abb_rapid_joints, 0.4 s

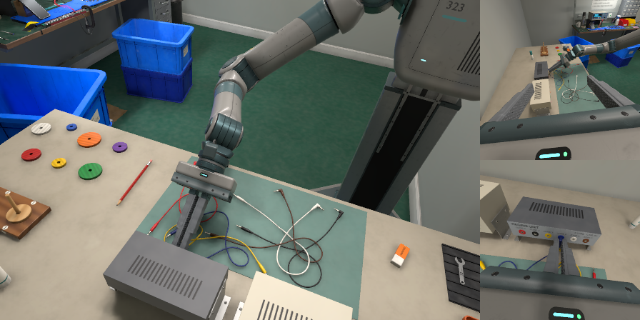R joints 25 46 -27 99 -151 48 26, 756 -394 55, 82 8 -56, 10 -99 0, 6. L joints 57 14 -13 82 -91 99 -37, 690 47 343, -3 -91 -42, -99 -2 11, 128. Torso joints 723. Camera 1031 -165 629, -68 -29 -68, -45 89 8
T_ROB_R: MoveAbsJ [24.6,45.7,-27.1,98.8,-151.1,47.5,26.4], vmax, fine, tool0;
T_ROB_R: g_MoveTo 6.1;
T_ROB_L: MoveAbsJ [57.2,13.7,-12.8,82.2,-90.5,98.8,-37.0], vmax, fine, tool0;
T_ROB_L: g_MoveTo 128.0;
Set_torso [722.8];

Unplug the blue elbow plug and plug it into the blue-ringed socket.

T_ROB_R: MoveAbsJ [24.2,46.1,-26.9,99.5,-150.9,47.8,26.6], vmax, fine, tool0;
T_ROB_R: g_MoveTo 22.1;
T_ROB_L: MoveAbsJ [57.2,13.7,-12.8,82.1,-90.6,98.8,-37.1], vmax, fine, tool0;
